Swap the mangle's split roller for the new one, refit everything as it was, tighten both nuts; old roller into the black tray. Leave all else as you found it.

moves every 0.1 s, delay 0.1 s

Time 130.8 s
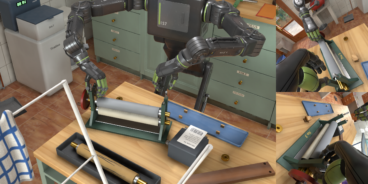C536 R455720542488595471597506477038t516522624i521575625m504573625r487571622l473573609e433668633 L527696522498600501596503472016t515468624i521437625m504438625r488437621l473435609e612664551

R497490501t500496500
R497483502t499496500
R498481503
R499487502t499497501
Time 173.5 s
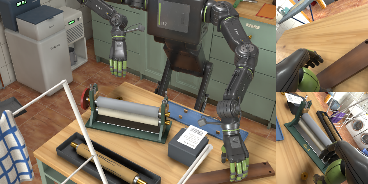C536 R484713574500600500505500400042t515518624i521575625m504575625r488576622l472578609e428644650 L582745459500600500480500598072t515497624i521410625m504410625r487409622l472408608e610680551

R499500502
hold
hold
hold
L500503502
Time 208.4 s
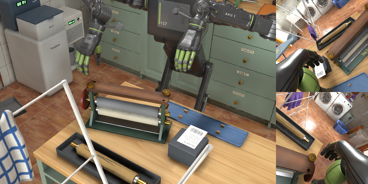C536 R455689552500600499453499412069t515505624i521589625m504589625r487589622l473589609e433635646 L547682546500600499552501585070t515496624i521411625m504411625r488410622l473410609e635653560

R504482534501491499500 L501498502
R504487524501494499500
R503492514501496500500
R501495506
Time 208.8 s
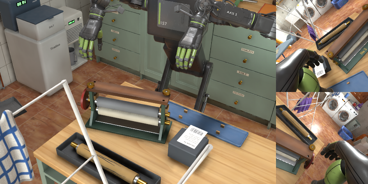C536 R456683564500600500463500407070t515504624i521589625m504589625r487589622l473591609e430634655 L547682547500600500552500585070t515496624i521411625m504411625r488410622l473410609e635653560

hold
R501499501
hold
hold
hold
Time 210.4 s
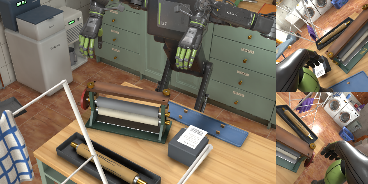C536 R456682565500600500465500406070t515504624i521589625m504589625r487589622l473591609e430634657 L547682546500600500552500585070t515496624i521411625m504411625r488410622l473410609e635653560

done
